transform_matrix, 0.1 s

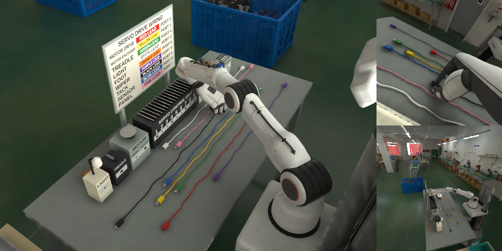R 588 -447 20, 3 -26 -97, -100 -5 -2, 4, tips 23 47 175, 23 82 176, 9 62 99, -14 57 88, -30 56 79. Base. Camera 8 720 1095, 40 -62 -67, -84 -54 -1
matrix: 0.040 -0.999 0.031 0.588 -0.965 -0.047 -0.256 -0.447 0.257 -0.020 -0.966 0.020; gripper: 0.004; thumb: 0.023 0.047 0.175; index: 0.023 0.082 0.176; middle: 0.009 0.062 0.099; ring: -0.014 0.057 0.088; little: -0.030 0.056 0.079
base: 0.000 0.000 0.000

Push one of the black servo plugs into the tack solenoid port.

matrix: 0.042 -0.999 0.018 0.585 -0.966 -0.045 -0.253 -0.446 0.254 -0.007 -0.967 0.015; gripper: 0.002; thumb: 0.022 0.051 0.175; index: 0.023 0.079 0.176; middle: 0.009 0.062 0.096; ring: -0.014 0.057 0.085; little: -0.030 0.057 0.077
